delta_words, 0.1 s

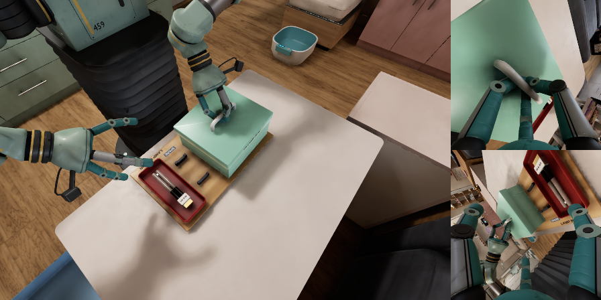R -221 424 249, 71 64 28, -66 49 56, 142, tips 0 -82 146, 71 41 146, -71 41 146. L -7 473 397, 37 81 -45, 57 -58 -58, 0, tips 0 6 144, 4 -2 145, -5 -2 145. Base. Camera 610, -1 86 52, 100 1 0

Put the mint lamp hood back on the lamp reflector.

R right 0t500500500i500500500m500500500 L right 2 down 2 away 4 tipnear 1 open 56t500467470i460523449m540523449
